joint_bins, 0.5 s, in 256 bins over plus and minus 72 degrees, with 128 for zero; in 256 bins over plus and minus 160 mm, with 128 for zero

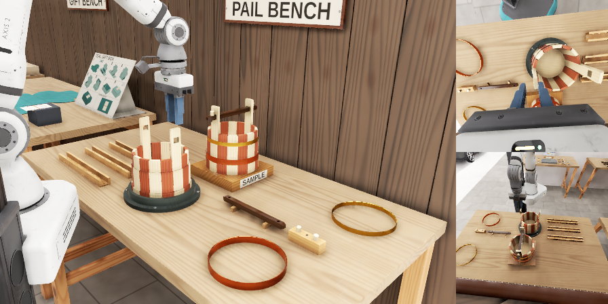R joints 62 10 119 0 51 -7, 256 -370 258, 1 -1 -100, 82 57 0, 25. Torso joints 506. Base. Camera -790 -354 547, 93 -14 -35, -15 -99 1

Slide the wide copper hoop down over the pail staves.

155 132 130 128 122 99 58 128 128 128 128
